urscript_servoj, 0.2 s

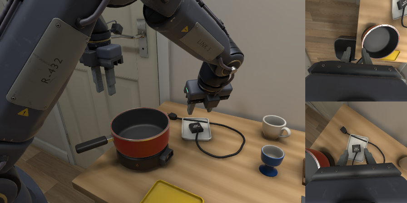R joints 18 32 -7 85 19 45 -80, 566 -345 95, 37 34 -87, 66 -75 0, 49. L joints -47 47 1 74 -14 75 53, 409 -132 186, -1 0 -100, 0 -100 0, 34. Torso joints 421. Camera 20 -545 426, 74 49 -46, 53 -85 -6
servoj([0.3090, 0.5578, -0.1307, 1.4811, 0.3352, 0.7837, -1.4041]) # right
rq_move(142) # right
servoj([-0.8181, 0.8188, 0.0176, 1.2861, -0.2505, 1.3115, 0.9301]) # left
rq_move(177) # left
set_torso([0.421])

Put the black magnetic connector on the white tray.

servoj([0.2680, 0.5148, -0.1809, 1.4674, 0.3430, 0.8473, -1.3941]) # right
